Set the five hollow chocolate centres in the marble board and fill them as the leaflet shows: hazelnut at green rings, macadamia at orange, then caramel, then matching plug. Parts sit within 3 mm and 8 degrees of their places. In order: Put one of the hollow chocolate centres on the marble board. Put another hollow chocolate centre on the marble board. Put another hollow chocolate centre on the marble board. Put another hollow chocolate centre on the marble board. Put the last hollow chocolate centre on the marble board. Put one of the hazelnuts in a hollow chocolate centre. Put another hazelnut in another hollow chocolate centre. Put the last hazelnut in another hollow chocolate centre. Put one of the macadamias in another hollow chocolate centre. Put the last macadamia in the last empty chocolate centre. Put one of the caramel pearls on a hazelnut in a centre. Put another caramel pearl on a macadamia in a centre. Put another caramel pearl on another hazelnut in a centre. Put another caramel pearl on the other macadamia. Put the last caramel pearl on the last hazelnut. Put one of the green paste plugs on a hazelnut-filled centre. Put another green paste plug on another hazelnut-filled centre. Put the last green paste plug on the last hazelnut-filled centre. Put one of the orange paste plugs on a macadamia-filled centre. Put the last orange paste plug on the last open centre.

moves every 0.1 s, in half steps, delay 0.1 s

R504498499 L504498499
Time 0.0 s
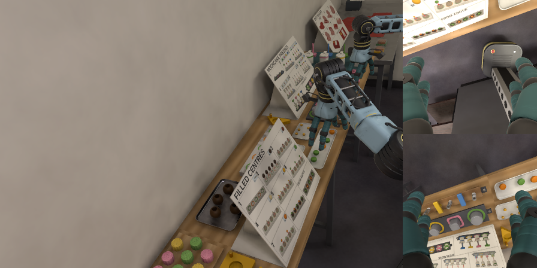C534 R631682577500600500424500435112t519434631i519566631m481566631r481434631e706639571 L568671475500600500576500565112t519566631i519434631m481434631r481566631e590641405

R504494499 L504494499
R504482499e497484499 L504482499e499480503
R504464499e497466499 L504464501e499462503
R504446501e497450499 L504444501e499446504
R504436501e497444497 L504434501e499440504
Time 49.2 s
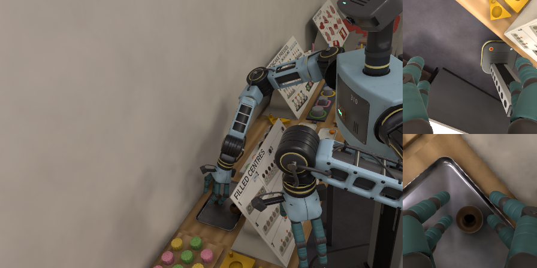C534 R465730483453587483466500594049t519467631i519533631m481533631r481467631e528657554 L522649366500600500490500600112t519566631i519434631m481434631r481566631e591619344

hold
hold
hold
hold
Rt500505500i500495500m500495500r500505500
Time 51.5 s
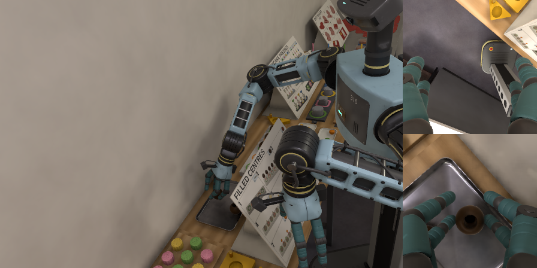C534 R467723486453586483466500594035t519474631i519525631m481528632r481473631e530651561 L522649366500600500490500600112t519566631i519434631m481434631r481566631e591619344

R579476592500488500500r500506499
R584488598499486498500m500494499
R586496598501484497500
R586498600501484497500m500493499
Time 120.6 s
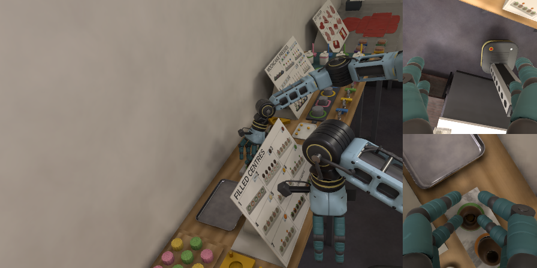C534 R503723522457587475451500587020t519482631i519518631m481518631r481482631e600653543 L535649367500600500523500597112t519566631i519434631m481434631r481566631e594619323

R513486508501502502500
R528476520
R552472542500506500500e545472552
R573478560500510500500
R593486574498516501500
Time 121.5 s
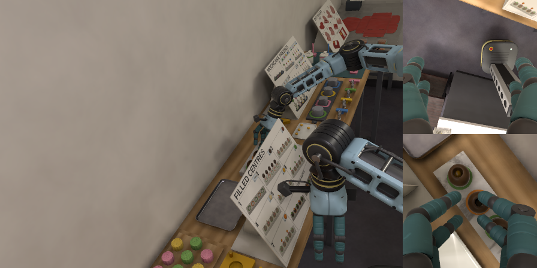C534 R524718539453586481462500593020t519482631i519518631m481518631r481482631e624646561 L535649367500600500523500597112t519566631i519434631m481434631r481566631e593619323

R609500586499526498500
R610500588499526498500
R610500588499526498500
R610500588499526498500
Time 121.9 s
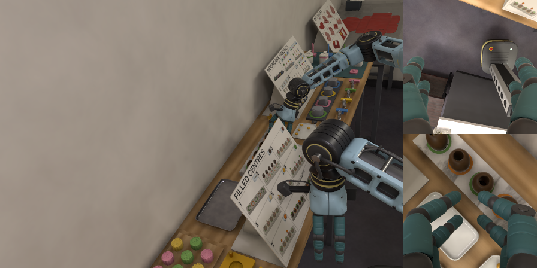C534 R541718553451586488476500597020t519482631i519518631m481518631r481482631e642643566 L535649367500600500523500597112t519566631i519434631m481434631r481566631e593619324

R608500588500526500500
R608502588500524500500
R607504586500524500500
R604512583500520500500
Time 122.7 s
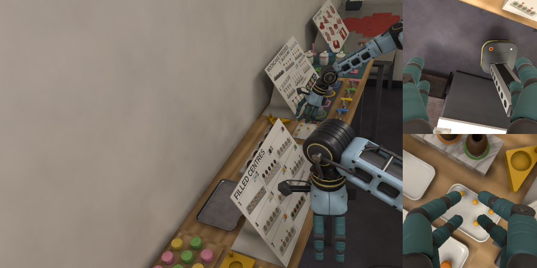C534 R573723579449586500500500600020t519482631i519518631m481518631r481482631e666638565 L536649367500600500523500597112t519566631i519434631m481434631r481566631e593619324

R511520507
hold
hold
hold
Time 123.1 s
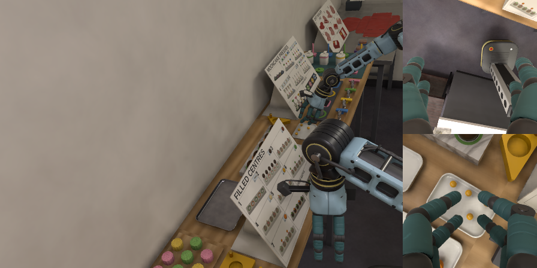C534 R575727581450586501501500600020t519482631i519518631m481518631r481482631e666638565 L535649367500600500523500597112t519566631i519434631m481434631r481566631e593619324

hold
R499514498
R499528498
R501538497
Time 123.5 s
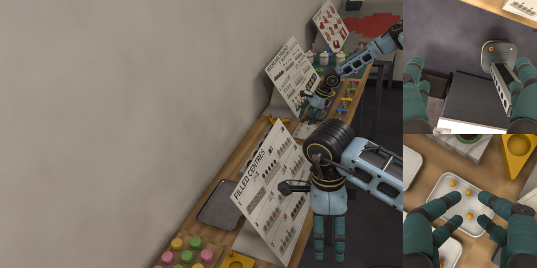C534 R575728581450587501501500600020t519482631i519518631m481518631r481482631e665639565 L535649367500600500523500597112t519566631i519434631m481434631r481566631e593619324

R502538499
R502532499
R502526499
hold
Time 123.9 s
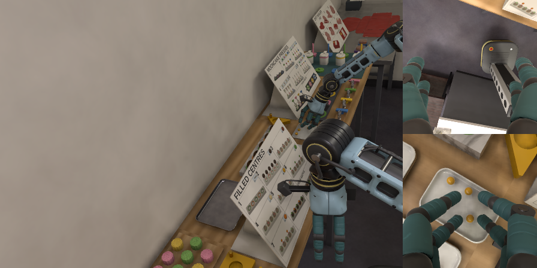C534 R575734581450587501501500600020t519482631i519518631m481518631r481482631e662640566 L535649367500600500523500597112t519566631i519434631m481434631r481566631e593619324

R502506499
hold
hold
Rt500506500i500494500m500495500r500504501
R502500499498500501500
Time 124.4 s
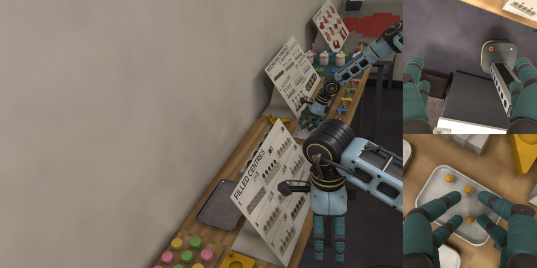C534 R575735581450587501501499600018t519483632i519517631m481518631r481483631e661641566 L535649367500600500523500597112t519566631i519434631m481434631r481566631e593619324

Rm500495500
Rt500503499i500497499m500497499r500503499
Rt500501500i500499500m500498500r500503500
Rr500504500
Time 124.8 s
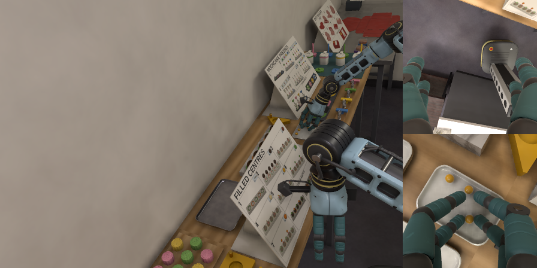C534 R575735581450586500501500600008t519488631i519512631m481513631r481486631e661641566 L535649367500600500523500597112t519566631i519434631m481434631r481566631e593619324

Rr500504500
hold
hold
Rm500498500r500504499
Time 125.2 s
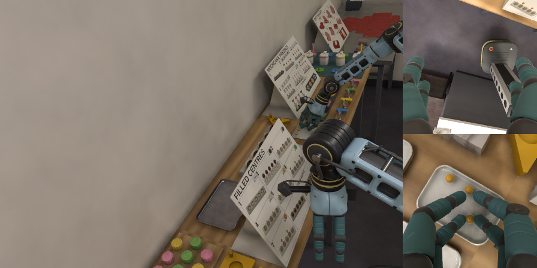C534 R575735581450586500501500600008t519488631i519512631m481513631r481487632e661641566 L535649367500600500523500597112t519566631i519434631m481434631r481566631e593619324

R500498500
R500480500
R499456498
R490426491m500497499
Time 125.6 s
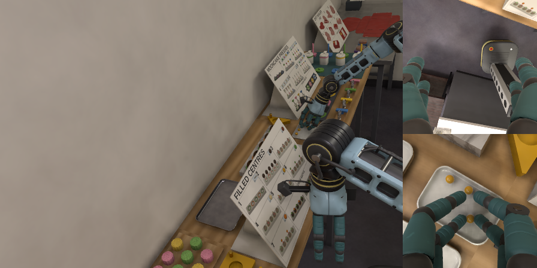C534 R575733581450587500501500600008t519488631i519512631m481514632r481488632e663640565 L535649367500600500523500597112t519566631i519434631m481434631r481566631e593619324

R475410481
R445420462m500496498r500503498
R418440443
R396466429m500496498
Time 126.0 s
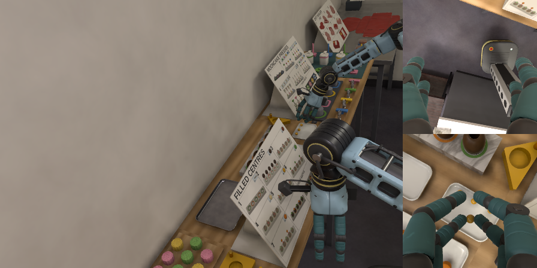C534 R568720576450586500501500600008t519488631i519512631m481513632r481488631e663639565 L536649367500600500523500597112t519566631i519434631m481434631r481566631e593619324

R386482424e409520512
R385492421
R385496421m500496499r500504499
R387496420503500501500
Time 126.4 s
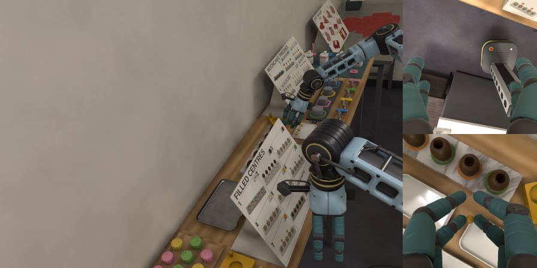C534 R548718563450587500501501600008t519488631i519512631m481513631r481487631e647642567 L535649367500600500523500597112t519566631i519434631m481434631r481566631e593619324

R387498420
R385498421m500495498
R385498421
R390498423e385514454
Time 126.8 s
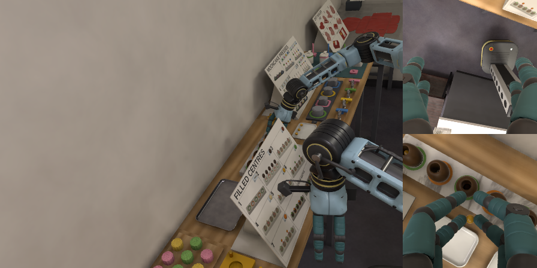C534 R529718551450587501501500600008t519488631i519512631m481513631r481487631e628646563 L535649367500600500523500597112t519566631i519434631m481434631r481566631e593619323

R395498426m500495498e389510447
R411498437
R430498450
R458498468
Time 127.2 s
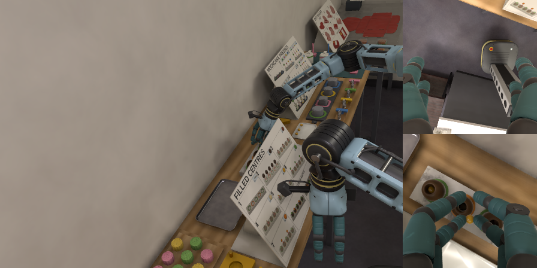C534 R513718540450587501501500600008t519488631i519512631m481512631r481487631e612647555 L535649367500600500523500597112t519566631i519434631m481434631r481566631e593619323

Rr500505498
hold
hold
hold
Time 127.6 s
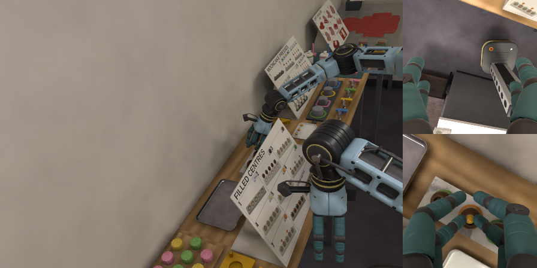C534 R510718538450587501501500600008t519488631i519512631m481512631r481487631e609647553 L535649367500600500523500597112t519566631i519434631m481434631r481566631e594619323

hold
hold
R507512502
R509524501r500506499
R509530501m500494499
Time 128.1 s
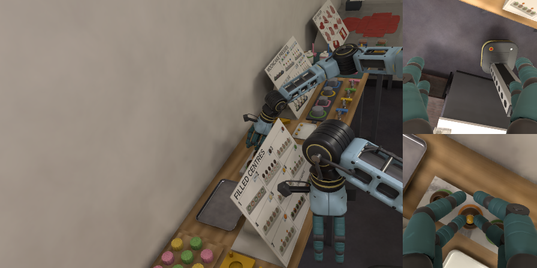C534 R510719538450586501501499600008t519488631i519512631m481512631r481487631e610648553 L535649367500600500523500597112t519566631i519434631m481434631r481566631e593619323

R506526500m500494498r500506498
R504516501
R504508501
hold
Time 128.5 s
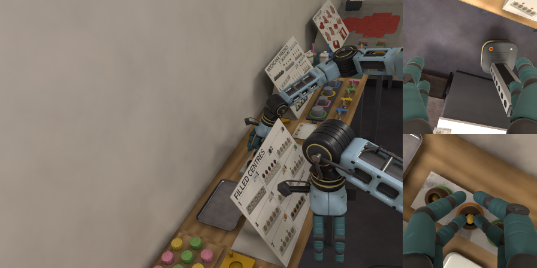C534 R511723538450586501501499600008t519488631i519512631m481512631r481488631e610650552 L535649367500600500523500597112t519566631i519434631m481434631r481566631e593619323

hold
hold
Rt500494500i500506500m500501498r500499498
Rm500502498r500498498
Rm500503499r500497498
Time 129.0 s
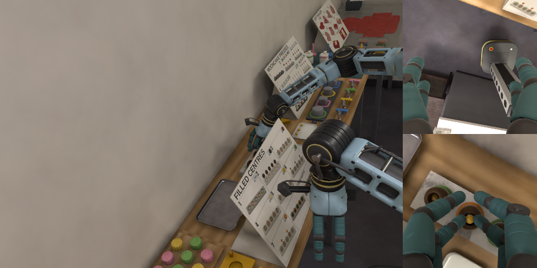C534 R511723538450586501501499600015t519484632i519516631m481513630r481486630e610650552 L535649367500600500523500597112t519566631i519434631m481434631r481566631e593619323

Rm500503500r500497499
Rm500503501r500497501
Rm500503501
Rr500498502
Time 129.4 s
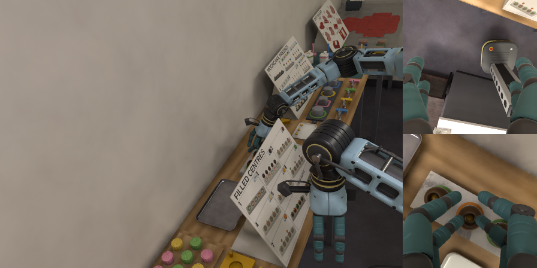C534 R511723538450586501501499600020t519482632i519518631m481516630r481483630e610650552 L535649367500600500523500597112t519566631i519434631m481434631r481566631e593619323

Rr500499501
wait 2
R513486506499502498500
R525476519
R549472538498506501500
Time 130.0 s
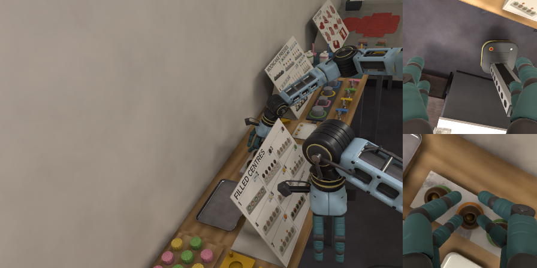C534 R512722538450587501501500600020t519482632i519518631m481518631r481482631e611649554 L535649367500600500523500597112t519566631i519434631m481434631r481566631e593619323

R572480556498510501500
R589488571498514501500
R599492581500518500500
R605496585499520498500
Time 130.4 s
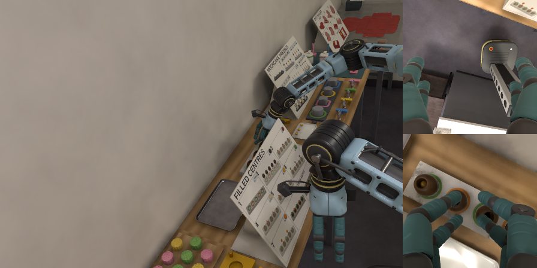C534 R523719548450586503507500600020t519482632i519518631m481518631r481482631e624646561 L535649367500600500523500597112t519566631i519434631m481434631r481566631e593619323

R606498584499522498500
R607500586499524498500
R607502586499524498500
R607502586499522498500
